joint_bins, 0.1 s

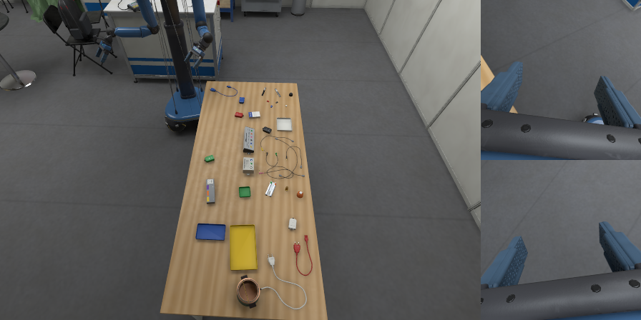R joints 79 -13 116 13 -59 164, 203 -626 1028, 32 -65 -69, -91 -42 -2, 94. L joints 1 8 101 47 -82 125, 557 61 1084, 35 -71 -60, -87 -49 7, 94. Torso joints 845. Base. Camera 2334 -9 2206, -58 15 -80, 25 97 -1

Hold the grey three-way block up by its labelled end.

127 129 127 127 128 129 255 127 129 127 127 129 128 255 128 130 126 128
